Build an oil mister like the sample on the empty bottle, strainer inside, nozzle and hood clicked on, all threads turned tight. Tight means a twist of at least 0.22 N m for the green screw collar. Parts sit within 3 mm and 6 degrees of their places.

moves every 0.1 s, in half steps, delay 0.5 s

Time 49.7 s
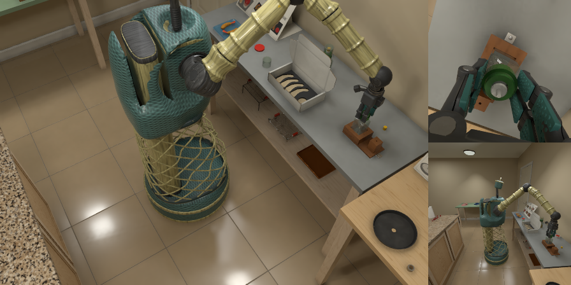C554 R660857547501600501580499560045e572736600

R496506498499610502500
R498506499499610502500e513556542
R498506499499610502500
R498506499499610502500
R498506499499606502500e511550531
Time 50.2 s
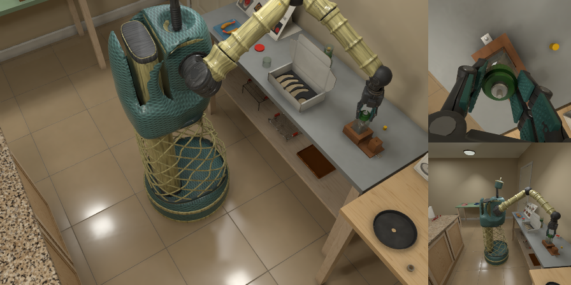C554 R660857547501600501592499462045e575748616

R499506497499602502500
R499506497499590502500
R498506499499572502500e507536518
R498506499499542502500
R498506499499516502500
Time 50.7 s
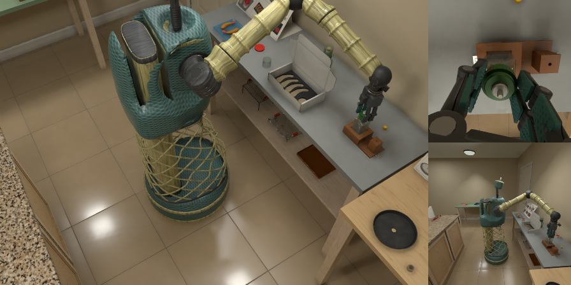C554 R659858547501600501514500401045e577761626

hold
hold
R500500500500500500500
hold
hold
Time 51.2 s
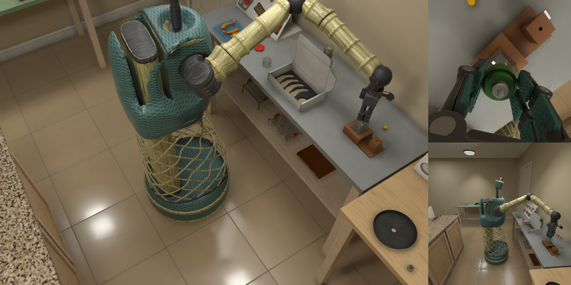C554 R660858547501600500453501412045e579770631

hold
R500500500500500500515
hold
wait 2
R498500499500492500500
R498502499499468502500
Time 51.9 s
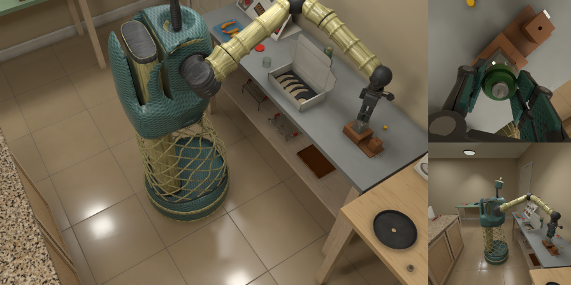C554 R660858547501600501453501412045e579770631

R498504499500440500500e497484492
R498502499500416500500
R497500501500402500500
R499496502500396500500e492460477
R498498499500392500500
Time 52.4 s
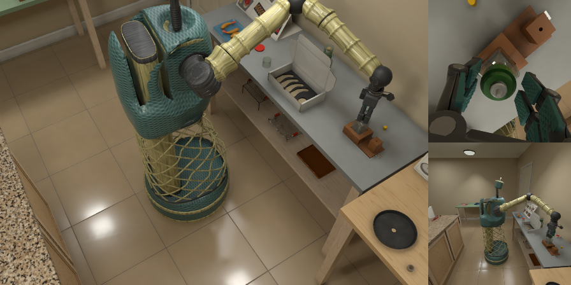C554 R660858547500600501458501409060e579769631

R500500500500392500500e491458470
R499498502500392500500
R499498502500392500500e490456463
R500496500500392500500
R500498500500392500500e491454455
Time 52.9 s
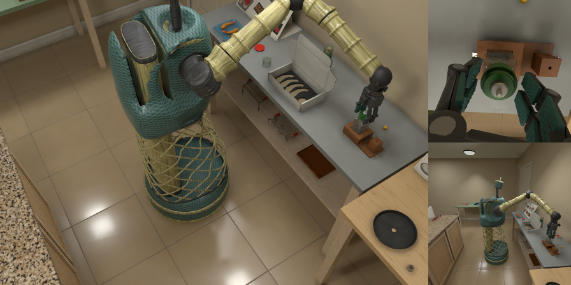C554 R659858547500600500542500409060e578761626

R498498499500392500500
R497498501500392500500e489456448
R499498502502394501500
R499498502500392500500
R500498500500392500500e489460434
